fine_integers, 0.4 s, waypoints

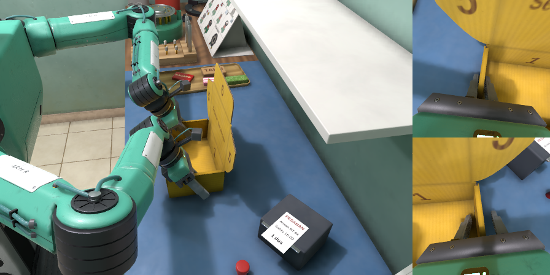R 558 -218 28, 56 -18 -81, 0 -98 21, 46. L 557 10 36, 54 9 -84, -2 -99 -12, 15. Base. Camera 447 -800 706, 16 74 -65, 98 -20 1
55828,-21848,2835,28027,914,8641,4626,55737,952,3626,-29097,857,-8509,1471,0,0,0

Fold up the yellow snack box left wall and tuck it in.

55982,-21982,2487,27956,946,8813,4626,55982,1074,2562,-28796,934,-8665,1158,5,-3,-4
